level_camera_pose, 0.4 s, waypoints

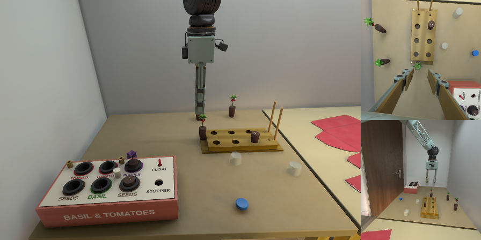R 61 311 680, -1 100 -1, -8 -1 -100, 51. Base. Camera 487, -2 48 88, 100 4 0
R515578420499600499492499400051 B500500500

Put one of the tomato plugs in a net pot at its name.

R519580424500600500492500400051
